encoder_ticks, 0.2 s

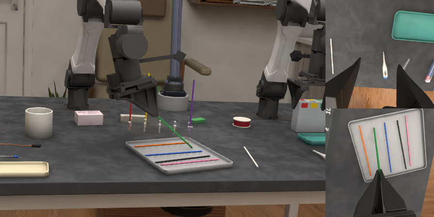R joints 15 34 69 70 76 83, 465 -105 98, 5 27 -96, 92 36 14, 4. L joints 1 24 76 80 90 1, 397 295 118, 0 0 -100, 0 100 0, 75. Camera 1699 -233 399, -97 12 -23, 10 99 7
2218,2437,2835,2844,2910,2996,4,2057,2325,2909,2958,3072,2059,75

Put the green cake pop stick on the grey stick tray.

2200,2459,2861,2802,2908,2979,3,2057,2325,2909,2958,3072,2059,75
